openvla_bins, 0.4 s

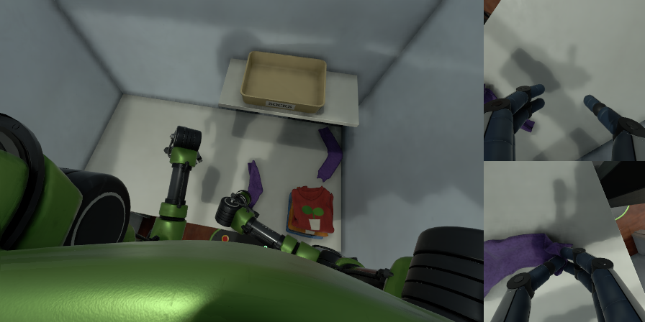R -3 202 925, 0 40 92, -59 74 -32, 0, tips 0 -8 145, 12 3 147, -12 3 146. L -204 -32 880, 0 40 92, -52 -79 34, 56, tips 0 37 146, 12 -36 147, -12 -36 147. Base. Camera 967, 0 -40 -92

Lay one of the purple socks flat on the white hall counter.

127 130 128 128 128 128 0 128 102 141 128 154 138 128 152 137 128 128 128 128 128 128 113 128 128 128 128 128 128 128 128 128 128 128 128
